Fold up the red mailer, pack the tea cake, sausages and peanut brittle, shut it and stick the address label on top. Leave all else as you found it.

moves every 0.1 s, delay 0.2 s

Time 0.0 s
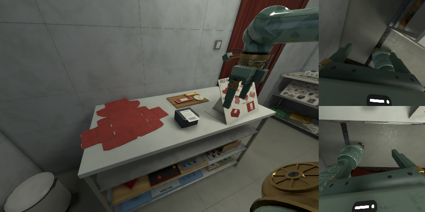C532 R572554335500600502581499559110e614502276 L370588259500600500580500560110e380550190 E465531

hold
E510503
E535511
E567522
E592530
E599532
E585528
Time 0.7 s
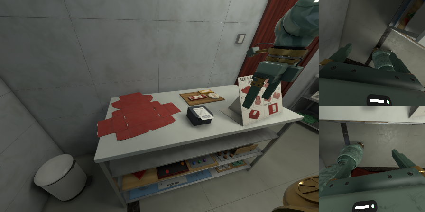C535 R590553322501600501590499544110e622501256 L378587281500600500589500545110e376548212 E475534

E555518
hold
hold
hold
hold
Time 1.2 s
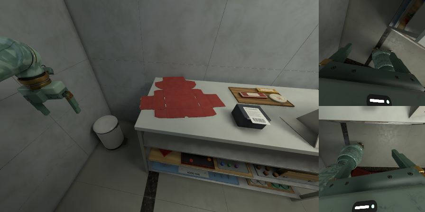C542 R618550287501600501599499510110e625498214 L406584322500600500599500511110e379545257 E495541

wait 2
R500499499 L500499499
R500494498e494487498 L500493499e500489498
R500485498501500500500e492475496 L500483499501500500500e501475495
R500477498e494470497 L500476498e503468494
R501476498e496471499 L500475498e504469496
R501479500e498474501 L500479500e505472498
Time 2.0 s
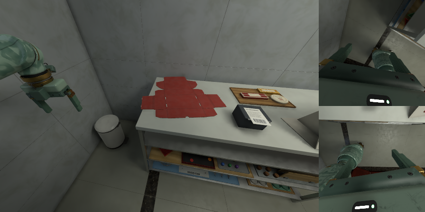C542 R618549287501600502600499510110e623495214 L406583324500600500599500511110e379543258 E496541

R500485502e500479502 L500486501e505478498
R499493502499500500500e501488503 L500495501499500500500e503488500
Re500497503
hold
R500499500
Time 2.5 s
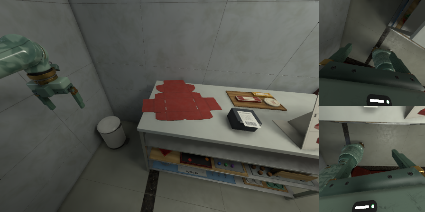C542 R618550293501600501600499510110e622493220 L406584329500600500599500511110e381540262 E496541

hold
R499500499 L501499498501500500495
R491504503e504503503 L511500493500502500500
R481509507500500500497e509508510 L523501486500504500489
R468515513e513512520 L538503478500507500500
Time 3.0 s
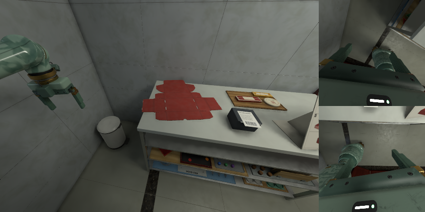C542 R618550292501600501600499510110e621493220 L406584329500600500599500511105e381540262 E496541

R456520518500500500497e507506530 L551504471500509500490
R450522520 L557505468500510500500
R448523520e492493540 L558505467500510500490
R448523520e494500545 L558504466500510500500
R449524520501500501496e492504548 L559504465500510500490
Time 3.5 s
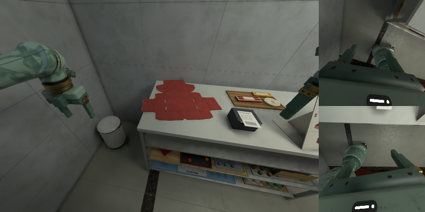C542 R599559300502600500600498510106e624495233 L428586316500600500600500497084e381539262 E496541

R449524521e488506550 L559505466499510499500
R448523521e486511553 L559505466499510499490
R448523521e485517553 L557505467500510499500
R449524521500500502496e481522554 L555505468500510499496
R448524522e477525552 L545504474500507499500
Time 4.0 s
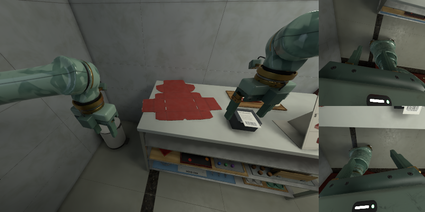C542 R570572311502600500599498510102e616496260 L460589299499600500598501479054e392537274 E496541

R448524522501500501500e474528549 L531502482500505499500
R450522520e473531544 L516500490
R452521518e472530538 L506499496
R462517514e479535531
R474511510501500501497e490539523
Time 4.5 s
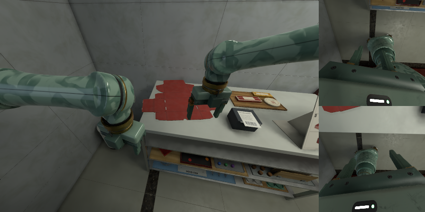C542 R542585322501600500600499510098e602509287 L479591287500600501594501467050e408534285 E496541

R487506506e498529513
Re501512504
hold
hold
hold
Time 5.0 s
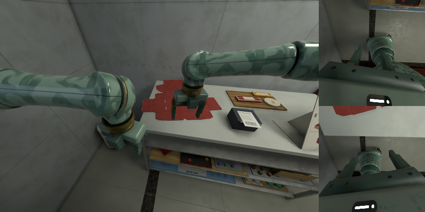C542 R530590326500600501600500509095e596524297 L480591287500600501594500467050e408535285 E496541

hold
hold
R502498499
R505497500500499500500
R509496500500499499500e505493495
R513494500501499499500e507488492
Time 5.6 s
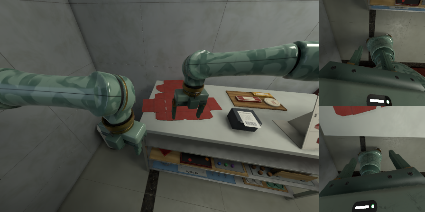C542 R531590326500600501600500510095e596524297 L480591287500600501594500467050e408535285 E496541

R516492499501499499500e510488490
R520490499501499499500e511486488
R523488498501499499500e514485485
R525487496501499500500e517486482
R528486495501499501500e519484478
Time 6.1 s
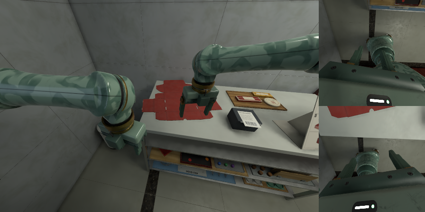C542 R540586327501600503599498512095e601518292 L480591287500600501594500467050e408535285 E496541

R529485493501498501500e519483475
R529485490501498502500e520484472
R529486488500498504500e522488470
R527486485500498505500e523490467
R525487482500497507500e523494465
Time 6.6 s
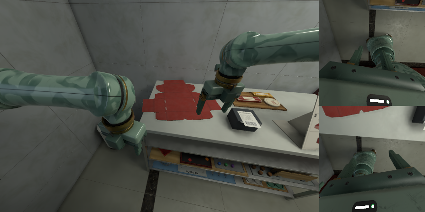C542 R555579323498600505599501515095e612510280 L480591287500600501594500467050e408535285 E496541

R521489480501497509500e524499463
R515491478501496511500e524503462
R510492476501494513500e523508463
R504493475502493515500e522513464
R497494476503493517500e521519466
